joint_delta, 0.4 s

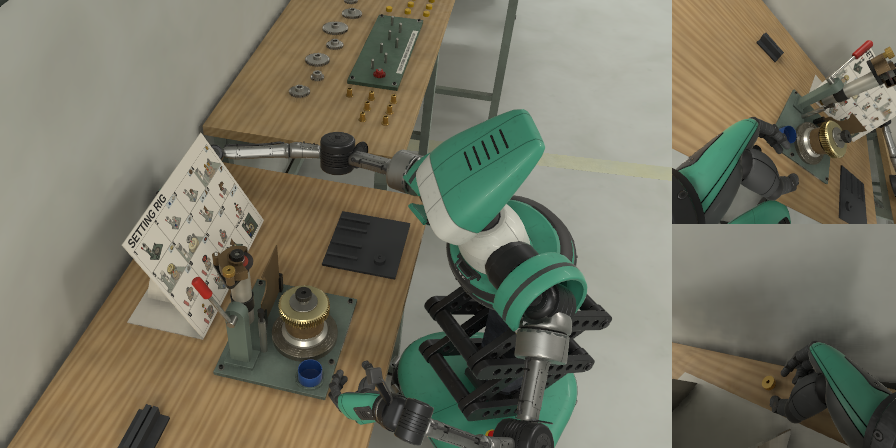R joints 102 63 -71 45 120 -47 20, 755 -518 33, 39 68 -62, 83 -55 -9, 19, tips 15 23 124, 15 71 125, 6 43 75, -10 41 66, -21 39 60. L joints 67 42 -5 97 100 -97 63, 563 187 143, -41 -86 -30, -84 22 50, 38, tips 15 -20 124, 23 -73 125, 6 -73 125, -10 -40 66, -21 -39 59. Torso joints 54. Base. Camera 972 948 1321, -32 -67 -67, -90 43 1

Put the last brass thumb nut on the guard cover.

R488492482543454579541501t501500501i500500500m500500500r500500500l500500500 L500500500500500500500499t500500500i500501500m500501500r500500500l500500500 B500500500
